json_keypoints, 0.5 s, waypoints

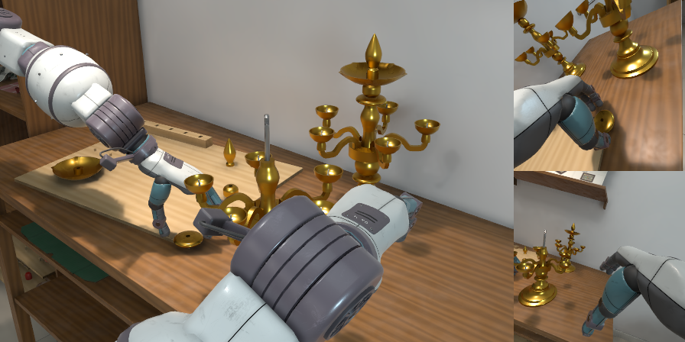R 602 -497 278, 29 43 -86, 88 23 41, 119, tips 21 -14 152, 30 130 154, 6 130 155. L 634 61 43, 1 0 -100, -87 49 -1, 66, tips 21 -15 153, 34 -101 155, 9 -101 155. Base. Camera 236 -939 664, 44 79 -42, 86 -50 -3
{"right": {"points": [567.7, -548.4, 380.7, 541.1, -512.9, 249.3, 663.5, -480.7, 306.7], "thumb": [21.3, -13.6, 151.9], "index": [29.9, 129.6, 153.6], "middle": [5.7, 130.3, 154.5]}, "left": {"points": [632.5, 61.2, 163.4, 597.1, 82.4, 42.9, 671.5, 40.1, 44.0], "thumb": [20.9, -15.1, 153.0], "index": [33.5, -101.4, 154.9], "middle": [8.6, -100.8, 154.7]}, "base": [0.0, 0.0, 0.000]}

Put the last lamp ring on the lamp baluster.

{"right": {"points": [568.1, -549.1, 380.0, 541.4, -513.6, 248.6, 663.9, -481.4, 305.9], "thumb": [21.2, -13.5, 151.9], "index": [30.0, 129.5, 153.6], "middle": [5.7, 130.2, 154.5]}, "left": {"points": [632.9, 61.9, 154.2, 597.3, 81.3, 33.3, 672.7, 38.8, 35.2], "thumb": [21.0, -15.1, 153.0], "index": [34.2, -101.5, 154.9]}, "base": [0.0, -0.1, 0.000]}
